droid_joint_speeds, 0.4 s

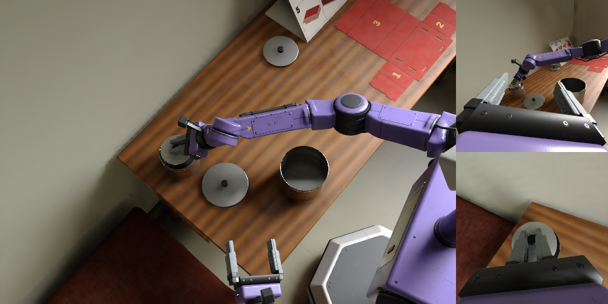R joints 75 3 110 46 34 52 10, 775 20 127, 70 30 -64, 39 -92 0, 19. L joints 134 115 53 142 -39 -35 119, 422 208 318, 59 -80 -7, -76 -52 -39, 94. Torso joints 672. Camera 286 391 1495, 23 -29 -93, -88 -47 -7

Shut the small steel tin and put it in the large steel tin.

[-0.07, -0.03, -0.02, -0.08, 0.00, -0.12, 0.03, 1.00, 0.00, 0.00, 0.00, 0.00, 0.00, 0.00, 0.00, 0.00, 0.000]
